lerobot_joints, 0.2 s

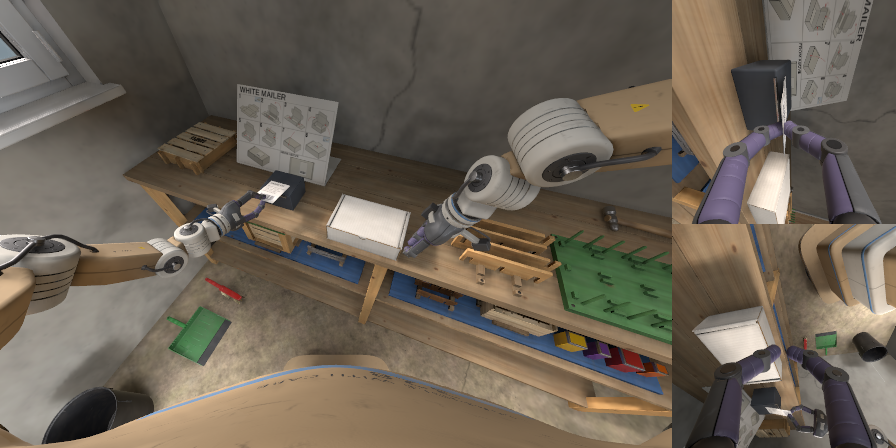R joints 115 33 -124 122 -48 -2 31, 370 -173 181, 17 24 -96, -82 57 0, 6, tips 0 -12 146, 0 11 146. L joints 59 37 -118 62 39 0 -91, 599 238 97, 83 -50 -24, 23 -9 97, 0, tips 0 6 146, 0 -6 145. Torso joints 558. Base. Head 0 52. Camera 94 0 620, 61 0 -79, 0 -100 0
{"right_j1.pos": 114.5, "right_j2.pos": 33.2, "right_j3.pos": -123.5, "right_j4.pos": 122.5, "right_j5.pos": -48.1, "right_j6.pos": -2.2, "right_j7.pos": 30.5, "right_grip.pos": 5, "right_thumb_x.pos": 0.0, "right_thumb_y.pos": -11.8, "right_thumb_z.pos": 146.2, "right_index_x.pos": 0.0, "right_index_y.pos": 10.7, "right_index_z.pos": 146.4, "left_j1.pos": 59.1, "left_j2.pos": 36.9, "left_j3.pos": -117.7, "left_j4.pos": 62.4, "left_j5.pos": 38.6, "left_j6.pos": -0.3, "left_j7.pos": -91.1, "left_grip.pos": 0, "left_thumb_x.pos": 0.0, "left_thumb_y.pos": 5.8, "left_thumb_z.pos": 145.5, "left_index_x.pos": 0.0, "left_index_y.pos": -5.8, "left_index_z.pos": 145.5, "t1.pos": 558.4, "forward.pos": 0.0, "left.pos": 0.0, "turn_left.pos": 0.0, "pan.pos": 0.0, "tilt.pos": 52.1}

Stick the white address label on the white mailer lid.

{"right_j1.pos": 114.6, "right_j2.pos": 33.2, "right_j3.pos": -123.5, "right_j4.pos": 122.6, "right_j5.pos": -48.1, "right_j6.pos": -2.3, "right_j7.pos": 30.6, "right_grip.pos": 5, "right_thumb_x.pos": 0.0, "right_thumb_y.pos": -12.0, "right_thumb_z.pos": 146.3, "right_index_x.pos": 0.0, "right_index_y.pos": 10.5, "right_index_z.pos": 146.4, "left_j1.pos": 63.0, "left_j2.pos": 43.9, "left_j3.pos": -119.7, "left_j4.pos": 74.8, "left_j5.pos": 38.6, "left_j6.pos": -3.3, "left_j7.pos": -94.9, "left_grip.pos": 0, "left_thumb_x.pos": 0.0, "left_thumb_y.pos": -6.6, "left_thumb_z.pos": 139.3, "left_index_x.pos": 0.0, "left_index_y.pos": 11.5, "left_index_z.pos": 136.5, "t1.pos": 558.4, "forward.pos": -0.1, "left.pos": 0.0, "turn_left.pos": 0.0, "pan.pos": -0.1, "tilt.pos": 52.1}
